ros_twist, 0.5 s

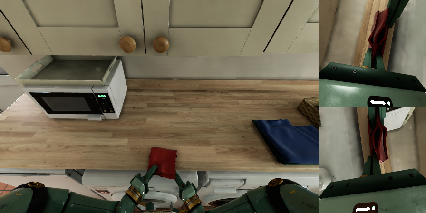R 311 -69 908, 88 46 -14, 12 7 99, 3. L 325 26 932, 81 -58 -12, -15 0 -99, 9. Base. Head 0 46. Camera 99 0 1583, 70 0 -72, 0 -100 0

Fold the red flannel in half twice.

right_twist: {linear: {x: -0.007, y: 0.000, z: -0.009}, angular: {x: 0.00, y: -0.02, z: -0.02}}
right_gripper: {position: 0.014}
left_twist: {linear: {x: -0.001, y: 0.000, z: 0.001}, angular: {x: 0.00, y: 0.00, z: 0.00}}
left_gripper: {position: 0.006}
cmd_vel: {linear: {x: 0.000, y: 0.000}, angular: {z: 0.000}}
head: {pan: 0.00, tilt: 0.00}
